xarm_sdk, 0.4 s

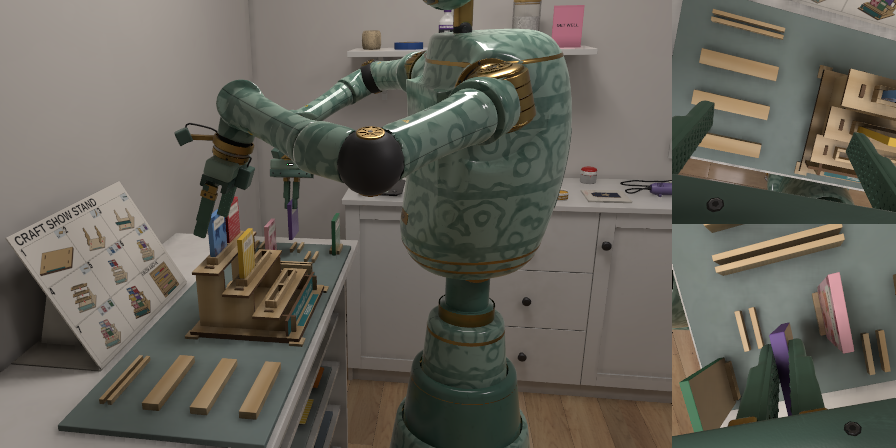R 379 -365 158, 8 28 -96, 96 -28 0, 10. L 531 186 299, 32 -9 -94, -26 -97 0, 108. Base. Camera 418 1273 636, -9 -95 -31, -99 10 -2
right.set_servo_cartesian([378.7, -365.2, 158.0, -180.0, -16.9, 73.9])
right.set_gripper_position(76)
left.set_servo_cartesian([531.1, 185.7, 298.9, 180.0, -19.4, -15.1])
left.set_gripper_position(832)
base.move(0.0, 0.0, 0.0)

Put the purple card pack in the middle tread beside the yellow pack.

right.set_servo_cartesian([402.0, -283.4, 204.5, -179.9, -17.0, 74.0])
right.set_gripper_position(0)
left.set_servo_cartesian([531.3, 186.0, 298.7, 180.0, -19.3, -15.1])
